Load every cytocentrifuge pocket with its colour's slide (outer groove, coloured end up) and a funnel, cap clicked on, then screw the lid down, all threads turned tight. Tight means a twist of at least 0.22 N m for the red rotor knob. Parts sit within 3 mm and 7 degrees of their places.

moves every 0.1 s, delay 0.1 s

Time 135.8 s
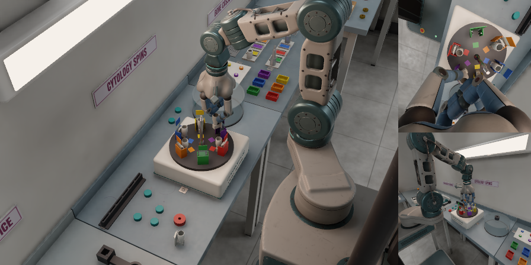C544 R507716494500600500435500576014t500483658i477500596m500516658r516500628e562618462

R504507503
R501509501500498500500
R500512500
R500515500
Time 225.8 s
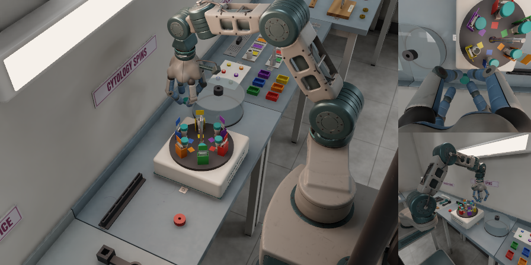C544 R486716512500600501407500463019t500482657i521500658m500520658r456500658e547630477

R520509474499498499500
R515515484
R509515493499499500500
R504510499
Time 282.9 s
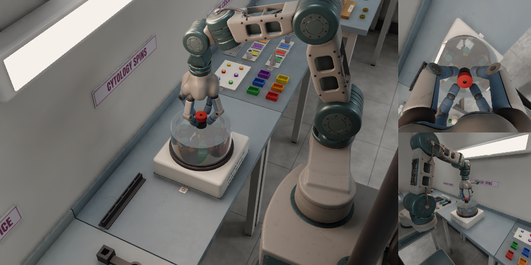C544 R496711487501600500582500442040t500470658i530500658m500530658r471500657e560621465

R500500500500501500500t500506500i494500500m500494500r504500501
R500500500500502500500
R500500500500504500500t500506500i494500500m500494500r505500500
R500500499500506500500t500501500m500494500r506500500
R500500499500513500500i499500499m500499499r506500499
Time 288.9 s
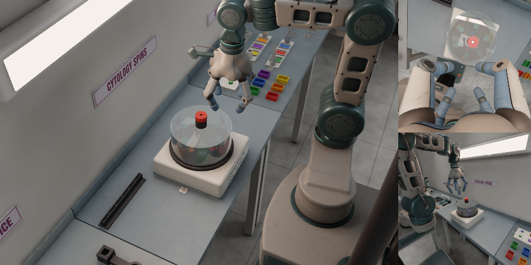C544 R515688477499600501581500559070t500455657i544500658m500545657r456500657e585616457

hold
hold
hold
hold
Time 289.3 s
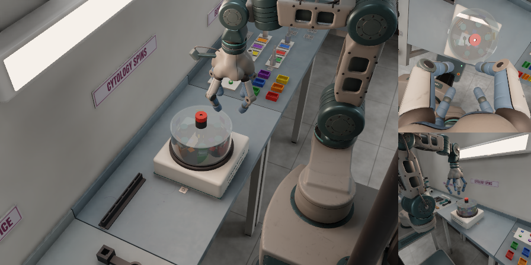C544 R516687476500600500578500562070t500455657i544500658m500545657r456500657e586616457

hold
hold
hold
hold
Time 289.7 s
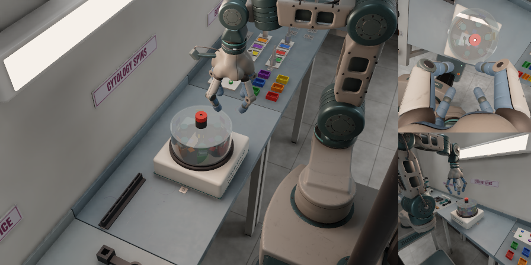C544 R516687476500600500579500562070t500455657i544500658m500545657r456500657e586616457

hold
hold
hold
hold
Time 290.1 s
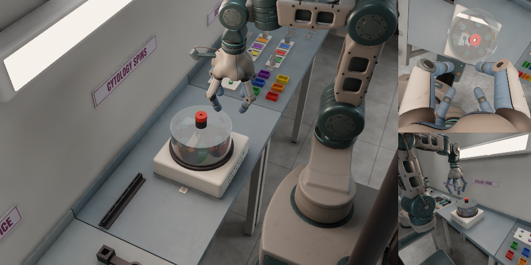C544 R516687476500600500579500562070t500455657i544500658m500545657r456500657e585616457

done
